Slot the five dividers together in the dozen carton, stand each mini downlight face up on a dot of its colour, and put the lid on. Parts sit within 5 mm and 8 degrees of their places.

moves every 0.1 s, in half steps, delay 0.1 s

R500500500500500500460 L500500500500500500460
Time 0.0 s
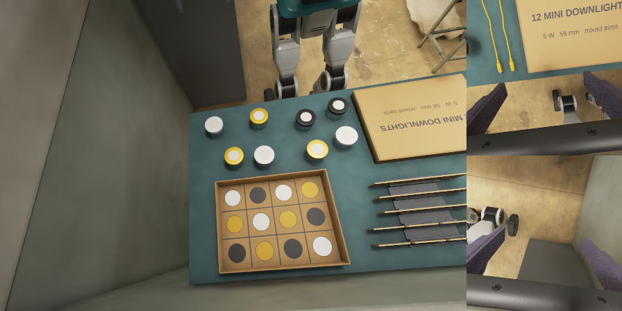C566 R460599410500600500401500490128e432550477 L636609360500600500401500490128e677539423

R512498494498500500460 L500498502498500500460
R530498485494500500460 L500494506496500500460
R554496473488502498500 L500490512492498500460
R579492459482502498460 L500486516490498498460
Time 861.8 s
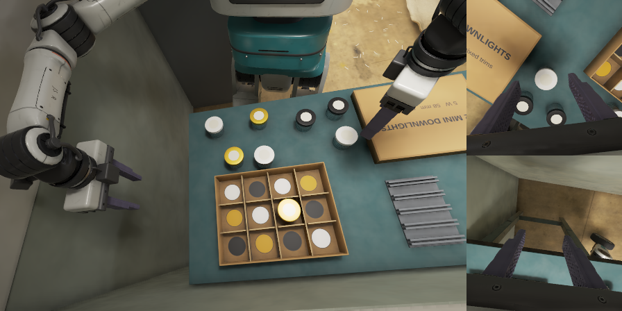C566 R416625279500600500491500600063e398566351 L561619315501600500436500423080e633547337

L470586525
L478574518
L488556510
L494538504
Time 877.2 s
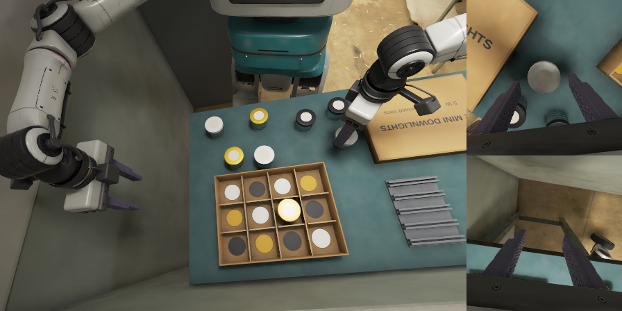C566 R416625279500600500491500600063e398566351 L555641320501600500436500423080e626551327

hold
L504484496
L510466490e516486520
L518446486e521484530
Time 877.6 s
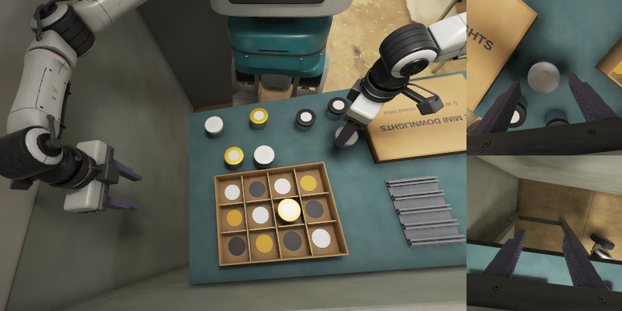C566 R416625279500600500491500600063e398566352 L555638319500600500436500423080e627551328

L524430482e527488536
L530414475e529488540
L532406473
L530412475
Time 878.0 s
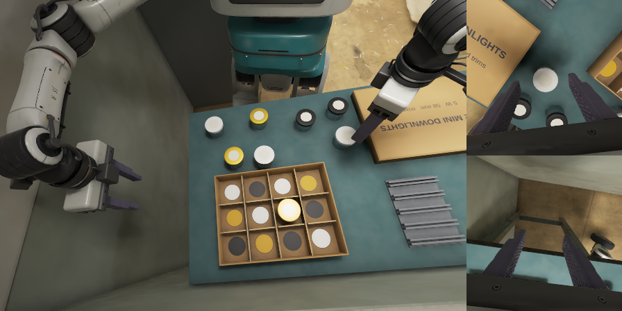C566 R416625279500600500491500600063e398566352 L561622315500600500436500423080e632548335

L526426480
L520446484
L512464490
L506482496
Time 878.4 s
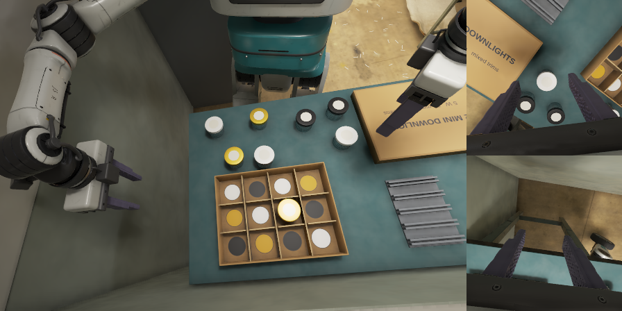C566 R416625279500600500491500600063e398566352 L566607311500600500436500423080e635547340

hold
L500500498
hold
hold
hold
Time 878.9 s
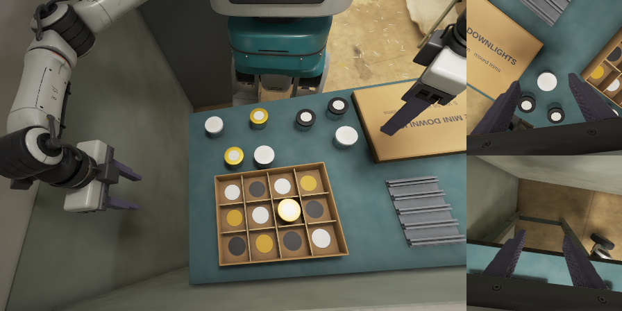C566 R416625279500600500491500600063e398566352 L567606310500600500436500423080e635546340

L492514506
L486532512
L478554518e492500488
L470572525e490500482
